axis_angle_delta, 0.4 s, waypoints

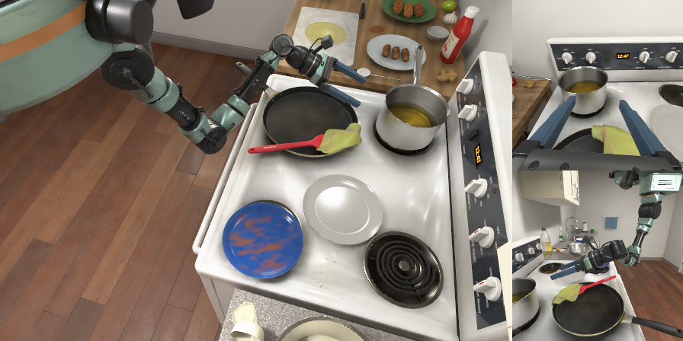R 516 311 176, 93 -1 -38, -5 -99 -9, 80. Camera 435 -445 804, -15 55 -82, 96 27 0

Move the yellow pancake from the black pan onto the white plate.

position: -2.4 -5.0 -10.6; rotation: -0.28 0.89 -0.36 14.2
